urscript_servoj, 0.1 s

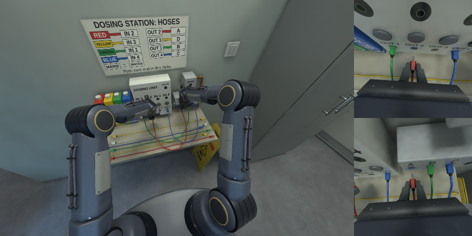R joints -6 41 -3 81 -34 31 23, 661 -203 139, 51 0 -86, 1 -100 0, 16. L joints -24 57 -3 73 -47 36 52, 657 6 99, 50 -1 -86, -2 -100 0, 16. Torso joints 493. Base. Camera 52 -21 706, 66 -17 -73, -25 -97 0
servoj([-0.0996, 0.7225, -0.0608, 1.4210, -0.5974, 0.5381, 0.4092]) # right
rq_move(218) # right
servoj([-0.4175, 0.9967, -0.0469, 1.2816, -0.8208, 0.6244, 0.9091]) # left
rq_move(218) # left
set_torso([0.493])
set_base([0.000, 0.000, 0.0000])

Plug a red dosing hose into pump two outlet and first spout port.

servoj([-0.0983, 0.7246, -0.0606, 1.4170, -0.5965, 0.5383, 0.4085]) # right
rq_move(255) # right
servoj([-0.4119, 1.0009, -0.0425, 1.2720, -0.8177, 0.6294, 0.8994]) # left
rq_move(255) # left
